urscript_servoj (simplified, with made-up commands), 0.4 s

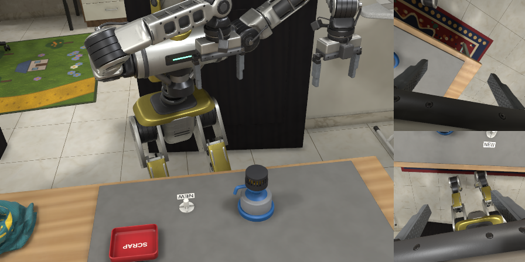R joints 121 7 -79 101 -57 97 -81, 276 45 317, 0 0 -100, 0 -100 0, 110. L joints -1 120 13 111 122 -89 25, 341 371 274, 0 0 -100, 0 100 0, 110. Torso joints 330. Base. Camera 1223 -329 866, -78 25 -58, 34 94 -6
right: servoj([2.1056, 0.1197, -1.3771, 1.7603, -0.9961, 1.6966, -1.4103])
right: rq_move(0)
left: servoj([-0.0215, 2.0982, 0.2337, 1.9410, 2.1354, -1.5556, 0.4341])
left: rq_move(0)
set_torso([0.330])
set_base([0.000, 0.000, 0.0000])

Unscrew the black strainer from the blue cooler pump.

right: servoj([2.1437, 0.1270, -1.4601, 1.6955, -0.9813, 1.6628, -1.0953])
right: rq_move(74)
left: servoj([0.0036, 2.0157, 0.1616, 1.8821, 2.2110, -1.5024, 0.4613])
